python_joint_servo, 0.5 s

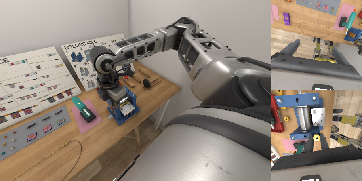R joints 97 44 -97 126 -88 85 163, 336 -133 131, 0 0 -100, -99 -16 0, 22. L joints 137 51 -102 111 -54 103 -119, 342 207 352, 0 0 -100, 0 -100 0, 110. Torso joints 387. Base. Head -40 46. Camera 102 -52 461, 53 -45 -72, -64 -77 0
right.servo_j([1.687, 0.766, -1.698, 2.207, -1.530, 1.483, 2.842])
right.gripper.move(0.022)
left.servo_j([2.388, 0.891, -1.784, 1.932, -0.942, 1.794, -2.083])
left.gripper.move(0.110)
torso.move(0.387)
base.move(0.000, 0.000, 0.000)
head.move(-0.699, 0.804)

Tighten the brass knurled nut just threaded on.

right.servo_j([1.674, 0.767, -1.689, 2.206, -1.537, 1.488, 2.044])
right.gripper.move(0.036)
left.servo_j([2.386, 0.893, -1.785, 1.936, -0.945, 1.790, -2.082])
torso.move(0.388)
